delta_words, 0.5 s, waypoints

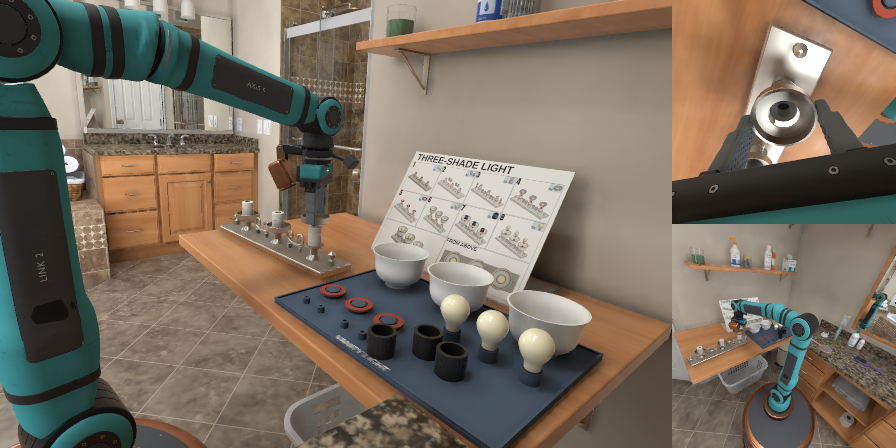R -37 230 920, 0 100 0, -23 0 -97, 66. Base. Camera 1156, 1 26 97, 100 -5 0

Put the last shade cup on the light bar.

R down 14 close 10
